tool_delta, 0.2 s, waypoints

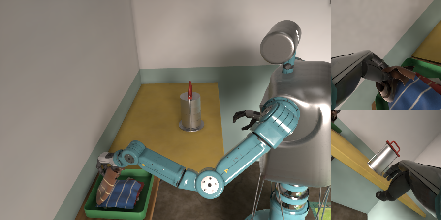R 345 842 1292, -63 74 24, -70 -67 26, 49, tips 15 15 124, 21 79 125, 4 79 125. L -298 746 852, -28 95 12, 87 31 -39, 0, tips 15 -39 126, 24 -53 126, 4 -53 127. Base. Camera 865, -4 48 87, 100 8 0

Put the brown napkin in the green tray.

R500500500500500500501t500500500i500500500m500500500 L502516507502500500500t501478492i497513494m500509495 B500500500
